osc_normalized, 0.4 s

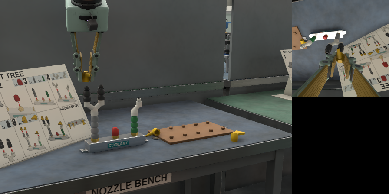R 495 1019 1069, 37 -10 -93, 26 97 0, 23. Base. Camera -731 1467 1263, 86 -47 -21, -48 -88 1

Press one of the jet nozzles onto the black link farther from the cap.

[0.002, -0.004, -0.037, 0.008, -0.014, -0.011, 1.00, 0.000, 0.000, 0.000]
